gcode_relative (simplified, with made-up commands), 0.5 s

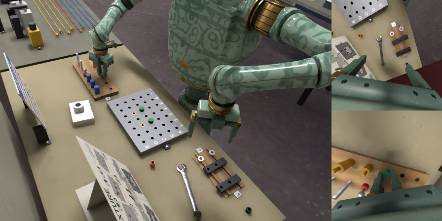R 334 -355 903, 0 0 -100, -33 94 0, 20. L 386 332 1106, -1 1 -100, -65 76 1, 110. Base. Camera 871 563 1681, -54 -47 -69, -72 68 10

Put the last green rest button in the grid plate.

T1 G91 G1 X-5.8 Y67.3 Z42.6 A0.0 B-0.2 C-2.2 S10.4
